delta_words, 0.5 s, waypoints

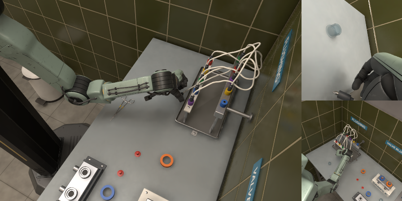R 142 847 600, 53 84 -7, -4 11 99, 16, tips 22 31 129, 23 81 131, 8 53 89, -13 48 79. Base. Camera 1770, 0 83 55, 100 0 0

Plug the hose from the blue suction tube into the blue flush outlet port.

R right 7 down 21 near 1 close 1t500500500m500500500r500500500 B500500500
